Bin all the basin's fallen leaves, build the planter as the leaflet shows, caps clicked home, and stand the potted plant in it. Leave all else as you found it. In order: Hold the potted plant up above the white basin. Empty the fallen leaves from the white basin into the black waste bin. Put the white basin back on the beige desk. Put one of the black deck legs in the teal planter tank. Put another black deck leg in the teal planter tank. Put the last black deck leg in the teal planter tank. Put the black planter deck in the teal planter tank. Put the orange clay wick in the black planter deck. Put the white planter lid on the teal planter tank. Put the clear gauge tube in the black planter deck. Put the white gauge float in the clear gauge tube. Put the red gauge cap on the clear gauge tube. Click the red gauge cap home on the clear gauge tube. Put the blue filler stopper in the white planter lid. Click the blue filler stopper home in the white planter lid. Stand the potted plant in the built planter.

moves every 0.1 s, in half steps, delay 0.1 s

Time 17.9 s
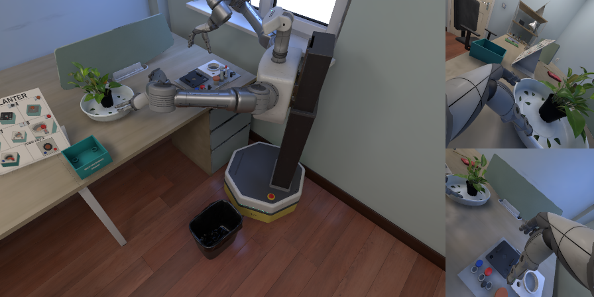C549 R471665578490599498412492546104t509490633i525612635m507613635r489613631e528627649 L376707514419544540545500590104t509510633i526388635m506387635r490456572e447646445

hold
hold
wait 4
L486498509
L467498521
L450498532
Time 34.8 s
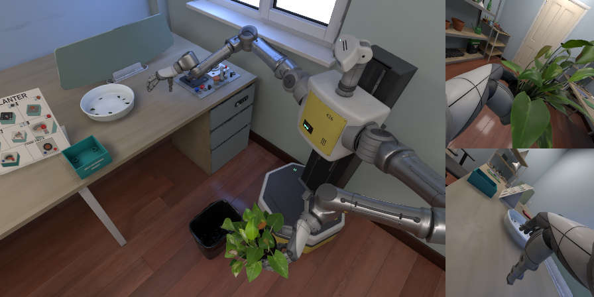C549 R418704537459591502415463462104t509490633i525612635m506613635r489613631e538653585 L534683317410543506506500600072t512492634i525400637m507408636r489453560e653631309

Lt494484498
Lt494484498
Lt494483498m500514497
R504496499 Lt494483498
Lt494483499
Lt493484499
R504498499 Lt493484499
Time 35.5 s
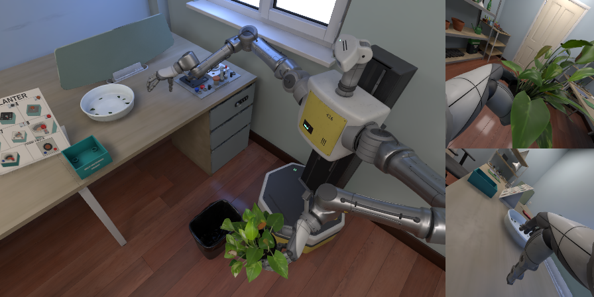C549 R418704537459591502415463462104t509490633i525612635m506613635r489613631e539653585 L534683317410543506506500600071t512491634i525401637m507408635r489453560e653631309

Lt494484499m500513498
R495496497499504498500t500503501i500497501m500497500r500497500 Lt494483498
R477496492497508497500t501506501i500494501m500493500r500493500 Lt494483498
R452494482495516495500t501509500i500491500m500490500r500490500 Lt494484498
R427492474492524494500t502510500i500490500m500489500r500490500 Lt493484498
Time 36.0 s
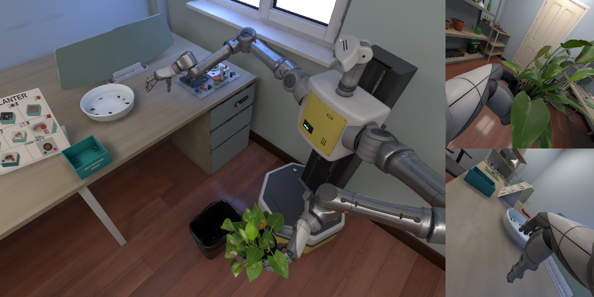C549 R415704536461592502413464466097t509494634i525607636m506608635r489608631e536655584 L534683317410543505506500600071t512491634i525401637m507408636r489453560e653631309

R408490465489530490500t502510500i500491499m500489500r500490500 Lt493484499m500514498
R397490461489534489500t502510500i500491500m500489500r500489500 Lt493484499
R397488461489534490500t502510500i500490500m500489500r500489500 Lt493484499
R407488463492530492500t502510500i500489500m500489500r500489500 Lt493484499m500513498
R426490470494526493500t502510500i500489500m500489500r500489500 Lt493484498
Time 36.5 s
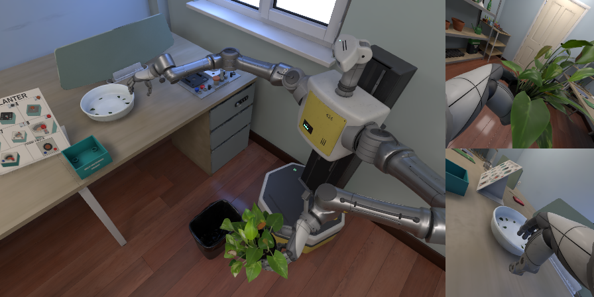C549 R390702527471596501404471495065t512510634i525592636m506591635r489591631e514671563 L533684317410544505506500600071t512491634i525401637m507408636r489453560e653631309

R451490480495518497500t501509500i500496500m500495500r500495500 Lt493484498
R475492490498512501500t500503500i500496500m500496500r500496500 Lt493484498
R491494498t500502500i500497500r500498500 Lt493484498m500514497
Rt500501500 Lt493484498
Rt501512498i500493499m500496499 Lt493484499
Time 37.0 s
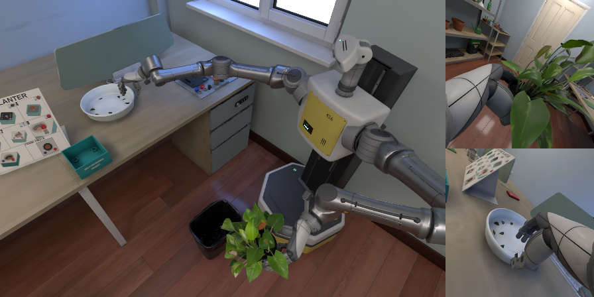C549 R381701523475597502404475507047t513519634i525582636m506582635r489582631e503673545 L534683317410543506506500600071t512491634i525401637m508408636r489453560e653631309

Rt500501500i500499500m500499500 Lt494484499m500513498
Lt494484499
Rt499495501 Lt494483499
R502498501m500501500 Lt494484499
Lt494484499
Lt494484499
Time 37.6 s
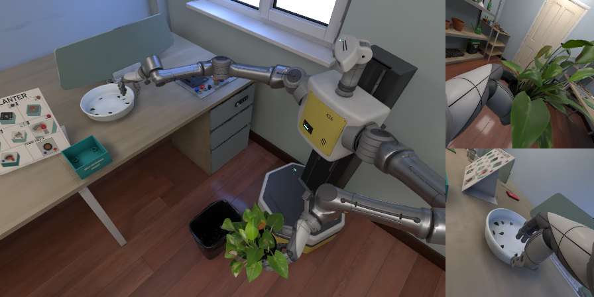C549 R380701523474597502404474507044t514520634i525581636m506581635r489582631e503673545 L534684317410543506506500600071t512491634i525401637m508408636r489453560e653631309

Lt494484498
R502504499 Lt494484498
R501518502 Lt494484498
R497536503 Lt494484499
R495548503 Lt494484499
R493550504 Lt494484499
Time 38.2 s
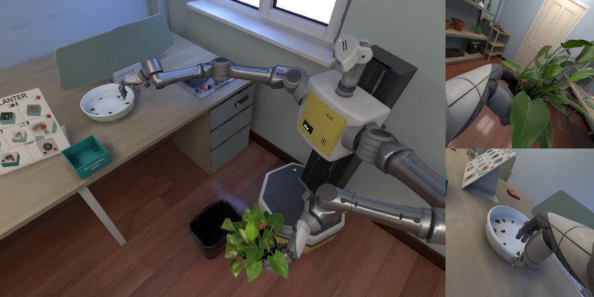C549 R380707524474597502404474507045t514520634i525581636m506581635r489582631e503675544 L534683317410543506506500600071t512491634i525401637m508408636r489453560e653631309

R492548502500500500500 Lt494484499
R492542500 Lt494484499
R494532502 Lt494484499
R498518501 Lt494484498
R501506502 Lt494484498
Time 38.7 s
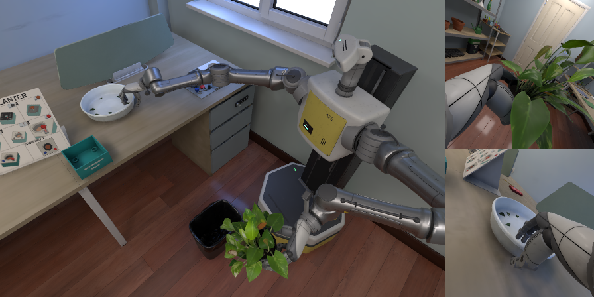C549 R377718524475597502404475507045t514520634i525581636m506581635r489582631e502681540 L534684317410543506506500600071t512491634i525401637m508408636r489453560e653631309

Lt494484498
Lt494484499
Lt494484499
Rt501503500i500496500m500497500r500497500 Lt494484499
Rt501505500i500495500m500495500r500495500 Lt494484499
Rt501505500i500495500r500495500 Lt494484499
Rt501505500i500495500m500495500r500495500 Lt494484499
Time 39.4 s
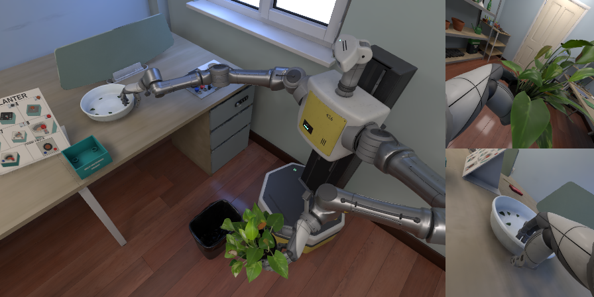C549 R377719524474597502404474507038t514523634i525577636m506578635r489578631e502681539 L534684317410543506506500600071t512491634i525401637m508408636r489453560e653631309

Rt501504500i500495500m500495500r500495500 Lt494484498
Rt501504500i500494500m500495500r500495500 Lt494484498
Rt501504500i500494500m500495500r500495500 Lt494484498
Rt501504500i500494500m500495500r500495500 Lt494484499
Rt501504500i500494500m500495500r500495500 Lt494484499
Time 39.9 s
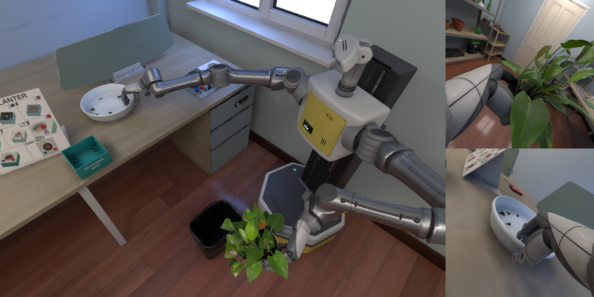C549 R377719524474597502404474507024t515529634i525569636m506570635r489571631e502681539 L534684317410543506506500600071t512491634i525401637m508408636r489453560e653631309

Rt501504500i500494500m500495500r500495500 Lt494484499
Rt501504500i500494500m500495500r500495500 Lt494484499
Rt501504500i500494500m500495500r500495500 Lt494484499
Rt501504500i500494500m500495500r500495500 Lt494484498
Rt501504500i500494499m500495500r500495500 Lt494484498
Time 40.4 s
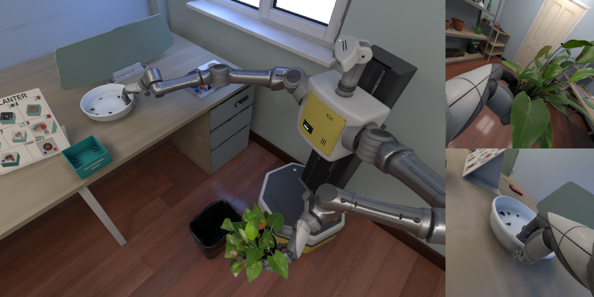C549 R377719524474597502404474507010t516535634i525560636m506562635r489563631e502681539 L534684317410543506506500600071t512491634i525401637m508408636r489453560e653631309

Rt501504500m500495500r500495500 Lt494484498
Rt501504500i500498500m500495500r500495500 Lt494484499
Rt500506498i499496499m500499499r500493500 Lt494484499m500514497
Rt502522491i497487494m500496497 Lt494484499
Rt504536481i495478488m499492494r500494497 Lt494484499
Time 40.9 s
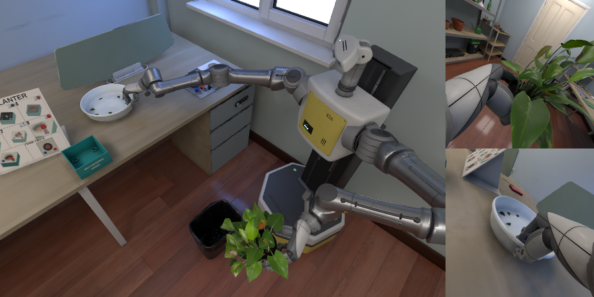C549 R377719524474597502404474507001t517539634i525556636m506556635r489556632e502681539 L534683317410543506506500600071t512492634i525401637m508408635r489453560e653631309

Rt505540478i494476487m499491495r500491496 Lt494484499
Rt505539479i494475487m500491496 Lt494483499
Rt505538479r500492496 Lt494483499
Rt505538479r501491496 Lt494483499
Rt505539479 Lt494484499
Rt505539479 Lt494484498
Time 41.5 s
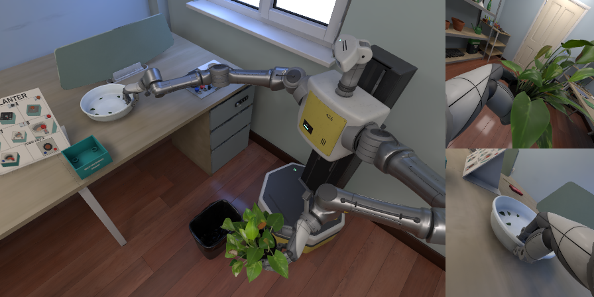C549 R377719524474597502404474506000t517541633i525555635m508554634r489555632e502681539 L534683317410543506506500600071t512492634i525401637m508408635r489453560e653631309

R504488499501500502500t505539479 Lt494484498
R507470496500500508500t505539479e505492517 Lt494484498
R511448495500498515500t505539479 Lt494484499
R514426496501498520500t505539478 Lt494484499
R519412487500498523500t505539478m498492495 Lt494484499
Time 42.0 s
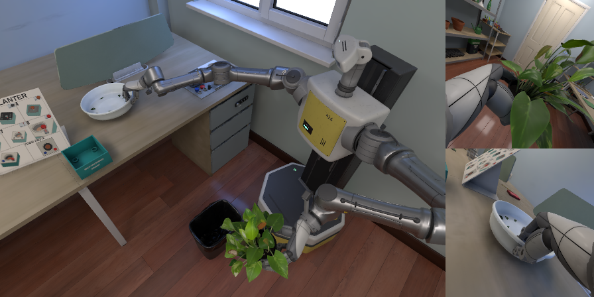C549 R378712523468595502406468506000t517541633i525555636m508554634r489555632e503680544 L534684317410543506506500600071t512492634i525401637m508408635r489453560e653631309

R529412468499498521500t505539479 Lt494483499
R540422448498498515500t504538479r500490495 Lt494483499
R551440428496498507500t504538479 Lt494484499
R558456416496498499500t504538479e501490504 Lt494484499
R561462409495500495500t504538479e494484493 Lt494484499
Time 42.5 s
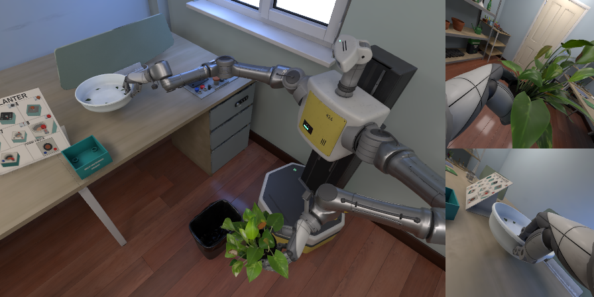C549 R387693511456590500410457505000t517541633i525555636m506554634r490555632e508677553 L534683317410543506506500600071t512492634i525401637m508408635r489453560e653631309

R560464407496500493500t504538479e489488482 Lt494483499
R562464407495500491500t504538479e485496473 Lt494483498
R562466405494498491500t504538479e481496468 Lt494484498
R562464405494498493500t504538479e480494464 Lt494484498
R562464407496500493500t504538479e478492458 Lt494484499
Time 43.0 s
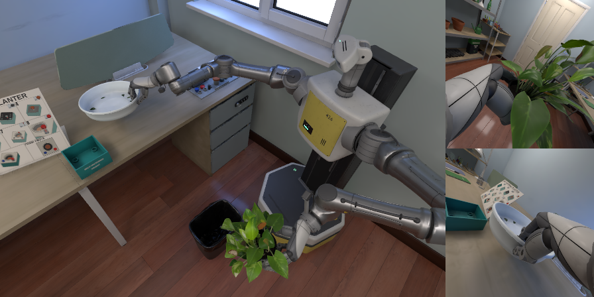C549 R402685487463593495407463507000t517541633i525555636m506554634r490555632e505674550 L534684317410543506506500600071t512491634i525401637m508408635r489453560e653631309

R562468407495500491500t504538479e477492452 Lt494484499
R564474404494500491500t504538479e475496447 Lt494484499
R564480404494500493500t504538479e477500444 Lt494484499
R564488406496500493500t504538480 Lt494484499
R564496406496500493500t504538480 Lt494484499
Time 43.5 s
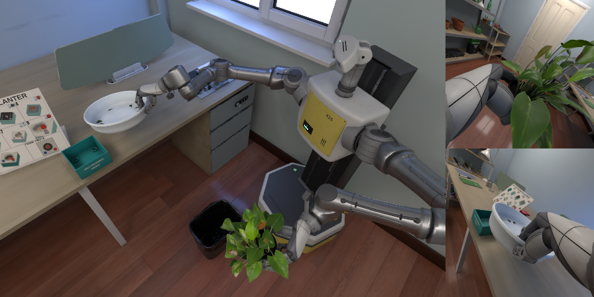C549 R418679462469595491405470509000t517541633i525555636m506554634r490555632e500673539 L534684317410543506506500600071t512492634i525401637m508408635r489453560e653631309

R564506406494500493500t504537480 Lt494484499
R565516408494502493500t504537480e484516434 Lt494484499
R564526413494502493500t504537480e487516437 Lt494484499
R562536415496502493500t504537480 Lt494484498
R559546418496502493500t504537480 Lt494484498
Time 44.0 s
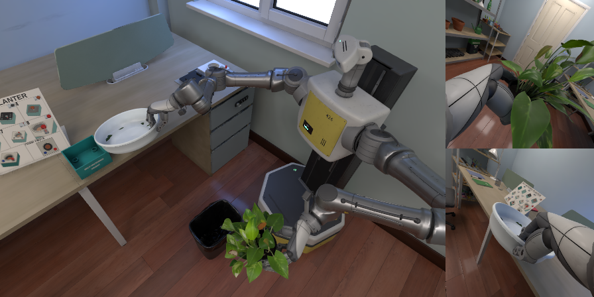C549 R435684438476596487403477512000t517541633i525555636m506554634r490555632e496676522 L534684317410543506506500600071t512492634i525401637m508408635r489453560e653631309

R558554422495502495500t503537480r499490495 Lt494484499
R555562427495502495500t503537480 Lt495484499
R552568432495502495500t503537480 Lt495484499
R551576437497502497500t503537480r501490495e509542448 Lt495484499
R549580442497504497500t503537480 Lt495484499
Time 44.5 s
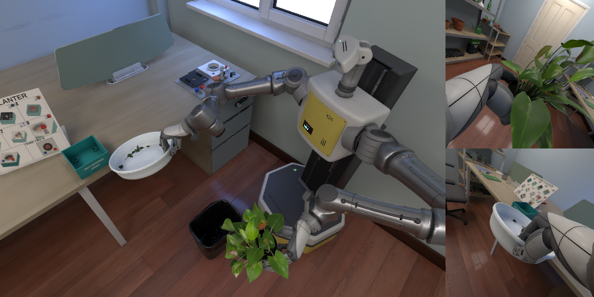C549 R450700418481597483402484515000t517541633i525555636m506554633r488554632e496687506 L534684317410543506506500600071t512492634i525401637m508408635r489453560e653631309

R545582444497504497500t503537480i494474486 Lt495484499
R544588447495502497500t503537480 Lt495484499
R545588451495502497500t503537480m500493496e523552461 Lt495484499
R545588453495504497500t503537481e525550460 Lt495484499
R548588454495504497500t503537481e527550460 Lt495484499
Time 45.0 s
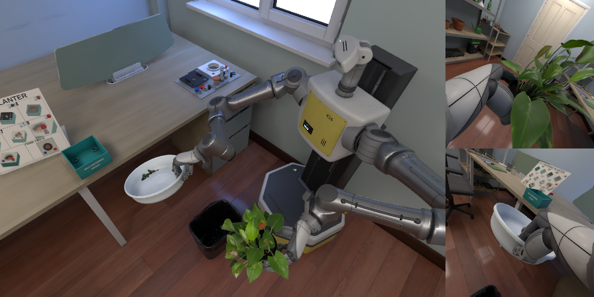C549 R462724403485597480402488519000t517541633i524556636m507554633r488554632e500700495 L534684317410543506506500600071t512492634i525401637m508408635r489453560e653631309

R550588456495504495500t503537480e530552463 Lt495484499
R553584459492504494500t503537480r501490495e532552467 Lt495484499
R558584460492504494500t502537480e537552467 Lt495484499
R561582463492502492500t502537480e538552471 Lt495484499
R567580465489502490500t502537481e541552475 Lt495484499
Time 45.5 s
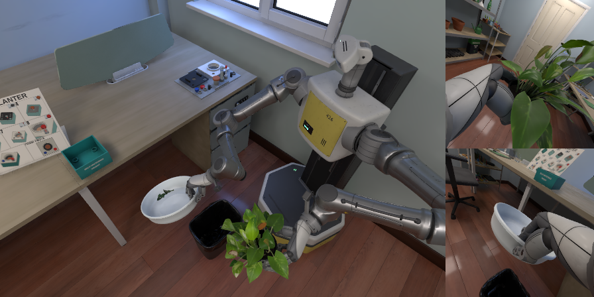C549 R476747390490596475403495523000t517541633i524556636m507554633r489554632e508714486 L534684317410543506506500600071t512492634i525401637m508408635r489453560e653631309

R573576470489504490500t502537480r500491495e542552480 Lt495484499
R578572475487504489500t502537481e544552486 Lt495484499
R584566480484504486500t502537480e547554496 Lt495484499
R590560488483504484500t502537480e549556506 Lt495484499
R596552495481502482500t502537481e549556514 Lt495484499
